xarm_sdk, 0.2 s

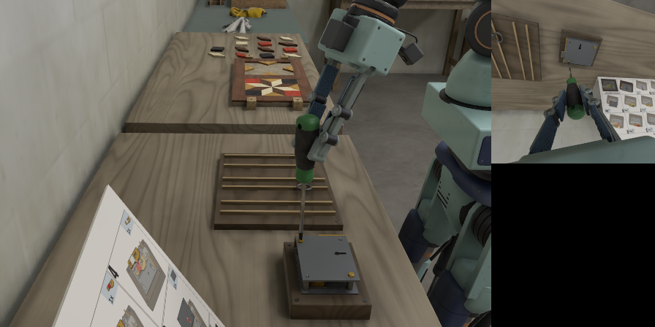R 401 290 233, 38 18 -91, -44 90 0, 32. Base. Camera 497 928 520, 0 -89 -46, -100 -1 1
arm.set_servo_cartesian([400.6, 290.4, 232.5, 180.0, 24.7, -154.2])
arm.set_gripper_position(198)
base.move(0.0, 0.0, 0.0)

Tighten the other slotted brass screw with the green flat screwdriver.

arm.set_servo_cartesian([400.9, 289.6, 231.4, 180.0, 24.9, -154.6])
arm.set_gripper_position(110)
base.move(-0.2, 0.0, 0.0)
